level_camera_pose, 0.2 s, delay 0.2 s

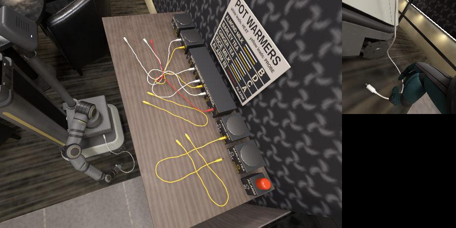R -207 1481 146, -7 99 8, 73 0 69, 11, tips 14 23 90, 14 56 91, 6 37 62. Base. Camera 1591, 14 90 41, 99 -16 0
R448870287493599508573500569011t500500500i500500500m500500500 B500500500

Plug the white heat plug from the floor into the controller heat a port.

R448883290493599508571500570011
